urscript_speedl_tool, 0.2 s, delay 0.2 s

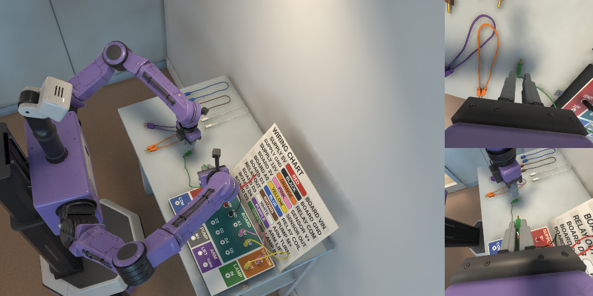R 29 1272 712, -22 71 67, 95 -1 32, 10. L -42 1383 884, 0 100 0, 62 0 -78, 18. Base. Camera 1454, 5 84 53, 100 -6 0

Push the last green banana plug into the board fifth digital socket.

speedl(in_tool([0.000, 0.000, 0.000, 0.00, 0.00, 0.00]), a=5) # right
rq_move(255) # right
speedl(in_tool([0.002, -0.001, 0.057, 0.00, 0.00, 0.02]), a=5) # left
rq_move(205) # left
set_base([0.000, 0.000, 0.00])
